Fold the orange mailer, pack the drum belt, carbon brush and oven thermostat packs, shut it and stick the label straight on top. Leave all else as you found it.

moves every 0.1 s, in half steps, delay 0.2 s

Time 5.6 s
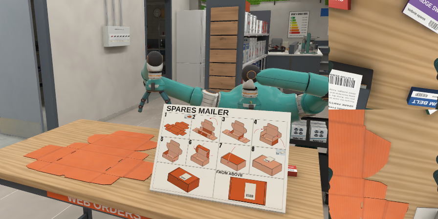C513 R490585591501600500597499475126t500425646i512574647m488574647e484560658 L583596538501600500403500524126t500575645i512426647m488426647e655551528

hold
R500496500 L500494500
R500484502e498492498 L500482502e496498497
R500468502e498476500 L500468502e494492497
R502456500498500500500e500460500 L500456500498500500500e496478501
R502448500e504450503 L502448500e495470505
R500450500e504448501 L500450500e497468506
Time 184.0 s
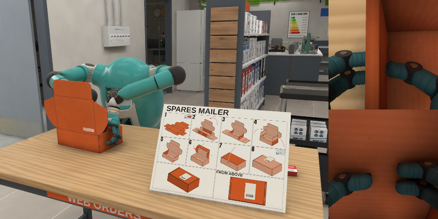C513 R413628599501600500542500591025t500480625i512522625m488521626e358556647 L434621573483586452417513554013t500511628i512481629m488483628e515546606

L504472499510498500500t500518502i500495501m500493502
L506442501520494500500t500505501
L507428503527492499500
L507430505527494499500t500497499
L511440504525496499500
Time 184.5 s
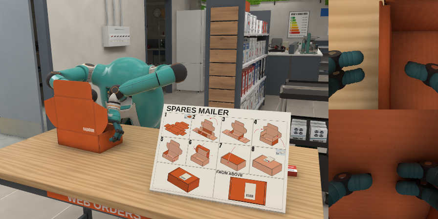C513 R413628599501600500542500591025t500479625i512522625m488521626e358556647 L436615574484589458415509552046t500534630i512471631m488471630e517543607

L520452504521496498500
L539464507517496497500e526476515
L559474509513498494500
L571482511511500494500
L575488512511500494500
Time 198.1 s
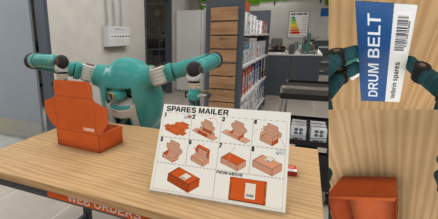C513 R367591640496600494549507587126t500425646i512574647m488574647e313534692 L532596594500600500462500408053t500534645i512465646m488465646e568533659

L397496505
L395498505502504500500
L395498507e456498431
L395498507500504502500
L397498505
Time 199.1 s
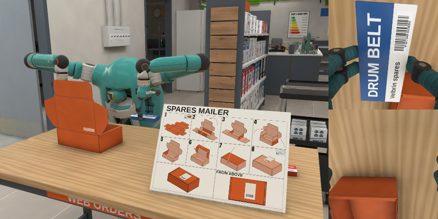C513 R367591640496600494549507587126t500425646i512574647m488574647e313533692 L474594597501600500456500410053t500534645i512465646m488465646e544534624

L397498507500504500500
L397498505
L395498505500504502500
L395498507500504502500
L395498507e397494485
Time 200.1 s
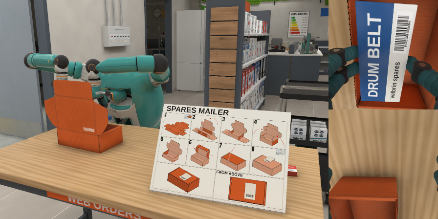C513 R367591640496600494549507587126t500425646i512574647m488574647e313533692 L418594600501600501451501413053t500534645i512465646m488465646e493533606

L491572492
L495572493
L497564495
L499554496
L500548498
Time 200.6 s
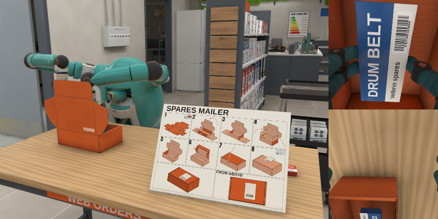C513 R367591640496600494549507587126t500425646i512574647m488574647e313533692 L413609599500600500450500413053t500534645i512465646m488465646e487542605

L498540500t500489498i500509499m500510499
L500524500t500496500i500503500m500503500
L500508500t500501500i500499500m500499500
Lt500502500i500498500m500498500
Lt500503500i500496500m500496500
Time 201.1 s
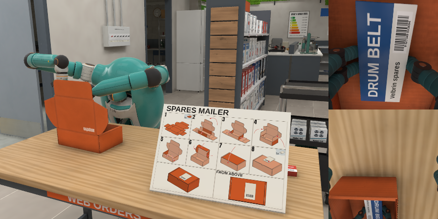C513 R367591640496600494549507587126t500425646i512574647m488574647e313533693 L413622598500600500450500413053t500535645i512465646m488465646e486548604

Lt500503500i500495500m500495500
Lt500510500i500489500m500489500
Lt500508500i500488500m500488500
Li500489500m500488500
Li500492500
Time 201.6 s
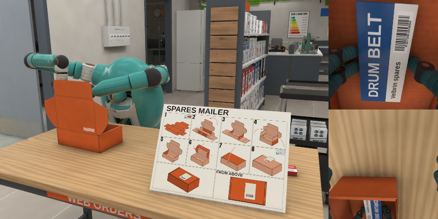C513 R367591640496600494549507587126t500425646i512574647m488574647e313534693 L413622598500600500450500413063t500540645i512461646m488461646e486548604

Li500494500m500494500
Li500496501
Li500498501m500498501
Li500499501m500500501
Lm500505500
Li500500501m500506500
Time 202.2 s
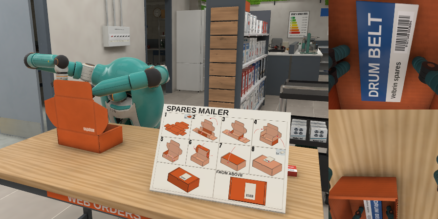C513 R367591640496600494549507587126t500425646i512574647m488574647e313533693 L413622598500600500450500413079t500546645i512451647m488449647e486548604

Lm500507500
Li500501500m500503500
L502494500
L503456505i500502500
L505414507i500503500
L506396509e515438509
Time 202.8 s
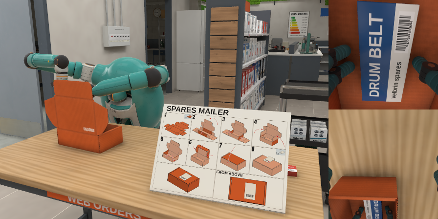C513 R367591640496600494549507587126t500425646i512574647m488574647e313534693 L413622599501600500450501414076t500546645i512452647m488455647e486548604

L509402508t500501500i500501500m500499500
L517426507500502500500
L533454508502506500500
L561474509502512500500
L585488512500518498500
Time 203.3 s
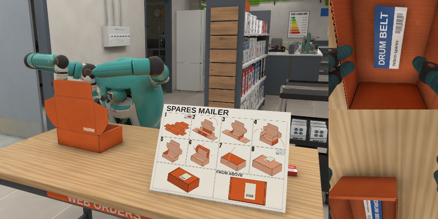C513 R367591640496600494549507587126t500425646i512574647m488574647e313533693 L415598600500600500450500414075t500547645i512454647m488455647e490535606

L595496512500520498500
L597498512500520500500
L595498512500520500500
L595500512500520498500
L595500512502520498500e591496537
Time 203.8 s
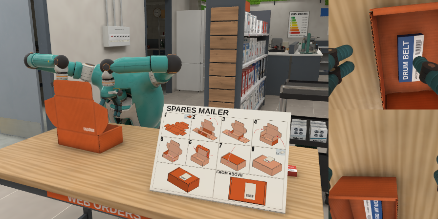C513 R367591640496600494549507587126t500425646i512574647m488574647e313533693 L438594603499600500436499423076t500547645i512454647m488455647e513533608

L595502512502520498500e591494546
L595504512500520500500
L595508512500518500500
L594510509500518498500
L596514510500520498500
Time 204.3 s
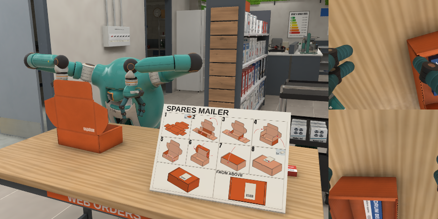C513 R367591640496600494549507587126t500425646i512574647m488574647e313534693 L462594606500600500424500435076t500547645i512454647m488455647e538533620

L595518512500520500500
L594518511500518500500
L594518511500518498500
L594520511500520498500
L594522511500520500500
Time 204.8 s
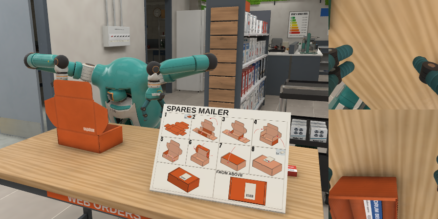C513 R367591640496600494549507587126t500425646i512574647m488574647e313534693 L488598609499600500413499450076t500547645i512454647m488455647e559534640

L592520509500518500500e533498585
L594520509500518500500e527502582
L584518510498518500500
L550510507
L516504503500504498500
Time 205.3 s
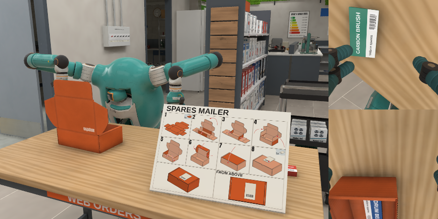C513 R367591640496600494549507587126t500425646i512574647m488574647e313534693 L517604613499600500405500468076t500547645i512454647m488455647e570533664

hold
hold
L503532496500498500500t500496500i500505500m500505500
L507562495
L507564497t500495500
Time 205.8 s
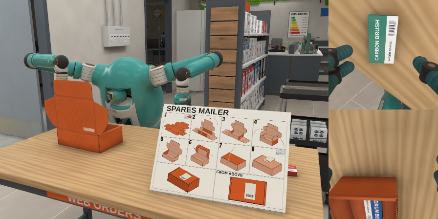C513 R367591640496600494549507587126t500425646i512574647m488574647e313533693 L523605614500600500404500473076t500547645i512454647m488455647e571533670

L502550498
L500544500t500492499i500506499m500506499
L500540500t500498500i500502500m500502500
L500524500t500501500i500500499m500499500
Li500498501m500498501
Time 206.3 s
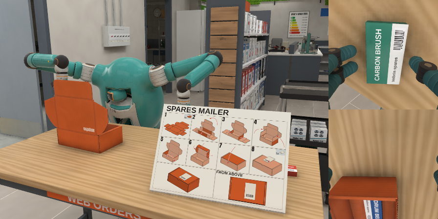C513 R367591640496600494549507587126t500425646i512574647m488574647e313533692 L525620613500600500404500472064t500541645i512460647m488460646e570532665

Lt500491500i500508501m500508501
Lt500488500i500512501m500512501
Lt500488500
Lt500489500i500512500m500512500
Lt500499500i500501500m500501500
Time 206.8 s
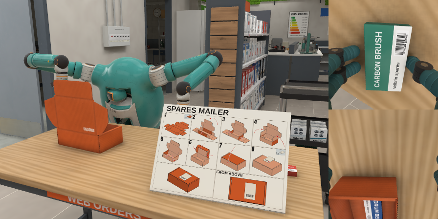C513 R367591640496600494549507587126t500425646i512574647m488574647e313533692 L525622613502600500404502472053t500534645i512464647m488464647e570532664

Lt500494498i500505499m500505499
Lt500489497i500510498m500510498
Lt500485495i500514497m500513497
Lt500486496
Lt500486496i500515497m500514497
Lm500514498
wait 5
L498502500
L498494500
L498476500
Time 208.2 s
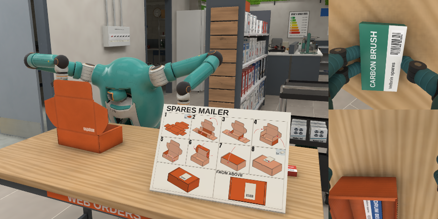C513 R367591640496600494549507587126t500425646i512574647m488574647e313533693 L525622613501600500404501472045t500528645i512467646m488467646e570532664

L498452500e508504524
L500436502
L500430502
L500444500
L500474500
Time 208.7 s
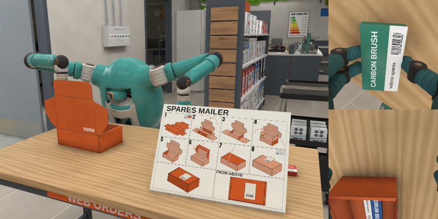C513 R367591640496600494549507587126t500425646i512574647m488574647e313534693 L525613613500600500404500472045t500529645i512468646m488468646e571533668

hold
hold
L463480493500490500500
L423458490500480500500
L406454489502478500500
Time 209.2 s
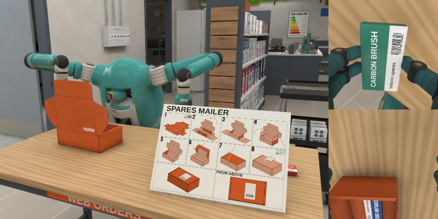C513 R367591640496600494549507587126t500425646i512574647m488574647e313534693 L525606613500600500404500472045t500529645i512468646m488468646e571532670

L406458489502478500500
L405468488500478500500
L401480488500480500500
L401490488502480500500
L398496489502480500500e435498411
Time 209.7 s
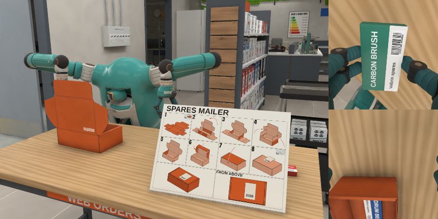C513 R367591640496600494549507587126t500425646i512574647m488574647e313534692 L500595610500600500411500454045t500529645i512468646m488468646e564533649

L398498489500480500500
L398498489498482500500
L398500489500482502500
L398498489500480502500
L398498489500480500500
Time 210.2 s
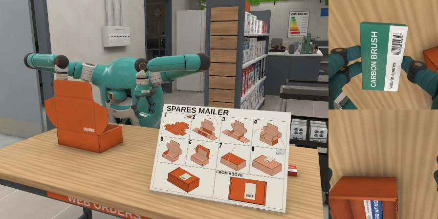C513 R367591640496600494549507587126t500425646i512574647m488574647e313533692 L472594607501600500421501438045t500529645i512468646m488468646e544533624

L398498489500480500500e405498454
L399498487500480502500e405496464
L398498489500482502500e404494472
L400498489500482500500
L400498489498482500500
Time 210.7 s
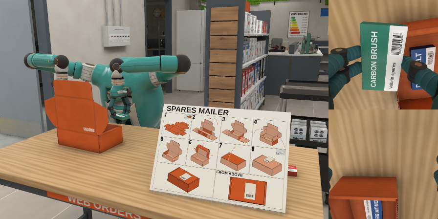C513 R367591640496600494549507587126t500425646i512574647m488574647e313533692 L444593604500600501435501424045t500529645i512468646m488468646e518533610

L412504490498482502500
L425510490500484502500
L447524490500490502500
L467538492
L483554491
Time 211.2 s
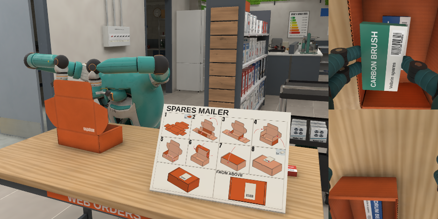C513 R367591640496600494549507587126t500425646i512574647m488574647e313533692 L418594601501600501448501414045t500529645i512468646m488468646e493534606

L492566490
L495566493
L497558495
L498548498
L500540500t500489497i500510498m500509498
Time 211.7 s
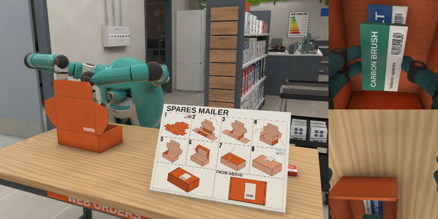C513 R367591640496600494549507587126t500425646i512574647m488574647e313533692 L413608599500600501450501414045t500529645i512468646m488468646e487542605

L502524500t500496500i500503500m500503500
Lt500501500i500499500m500499500
L500500500500498500500t500502500i500498500m500498500
Lt500503500i500497500m500497500
Lt500504500i500496500m500496500
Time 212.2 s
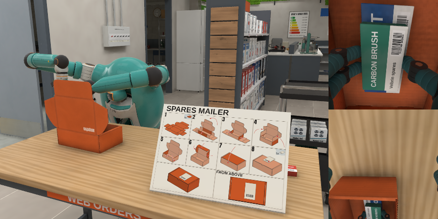C513 R367591640496600494549507587126t500425646i512574647m488574647e313533693 L413618598500600500450500414047t500530646i512467646m488467647e487547604

Lt500510500i500492500m500492500
Lt500508500i500495500m500495500
Lt500506500
hold
hold
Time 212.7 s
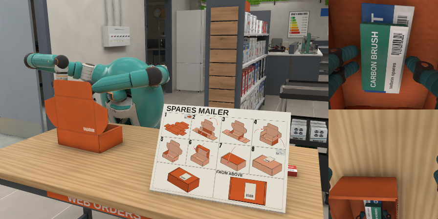C513 R367591640496600494549507587126t500425646i512574647m488574647e313533693 L413618598500600500450500413062t500539646i512460646m488460647e487547604

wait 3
L503454505
L506410509e513448507
L508404510e513444508
L513422507t500504500i500496500m500496500e513460507
L525446497500500498500t500509500i500491500m500491500e519472506
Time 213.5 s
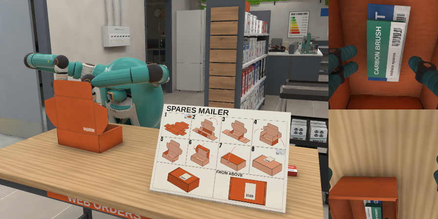C513 R367591640496600494549507587126t500425646i512574647m488574647e313533692 L413611599500600500450500413065t500541646i512460646m488460647e488541605

L541468489500498498500m500492500
L567484480499496496500
L591492472499494496500
L602498468499492496500
L602500468499492494500
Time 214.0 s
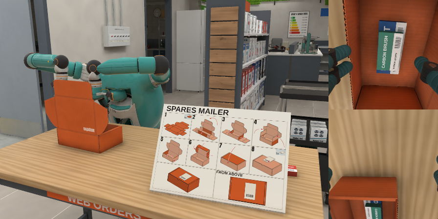C513 R367591640496600494549507587126t500425646i512574647m488574647e313534693 L424594598501600499452500412081t500549646i512452646m488452647e497534606

L600500468501494494500
L598498467499494496500e575492524
L600498468499494496500
L602498468499494494500
L600500468499494494500
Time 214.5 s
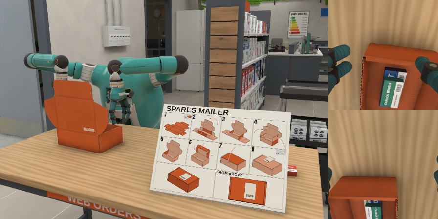C513 R367591640496600494549507587126t500425646i512574647m488574647e313534693 L451594589505600499458501409082t500550646i512451646m488451647e520534610

L600500468499492496500
L600498468499492496500
L600498468497494493500
L600500468497494493500
L602502468499492496500
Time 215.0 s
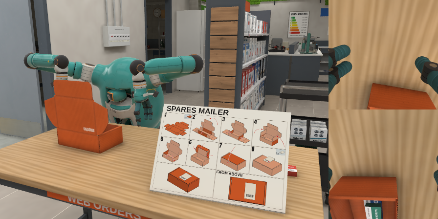C513 R367591640496600494549507587126t500425646i512574647m488574647e313534693 L480593580510600499464502407082t500550646i512451646m488451647e538534619

L602500468497492495500e537494533
L599500470497494493500
L600500468497494495500
L600504466497494495500
L600502468497494495500
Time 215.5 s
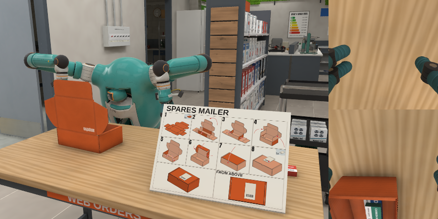C513 R367591640496600494549507587126t500425646i512574647m488574647e313533693 L508593571515599497470502405082t500550646i512451646m488451647e549534628

L600502468497494493500
L600502468497492493500
L600502468497492495500
L602502468497494495500
L600500468497494495500
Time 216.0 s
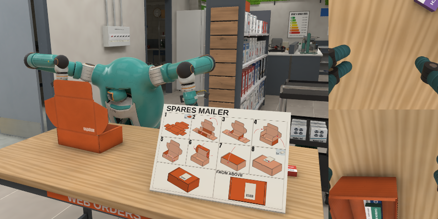C513 R367591640496600494549507587126t500425646i512574647m488574647e313533693 L533594563519598497475501403082t500550646i512451646m488451647e554536633

L600500468497494495500
L593502469497494493500
L554502482
L518500493
hold
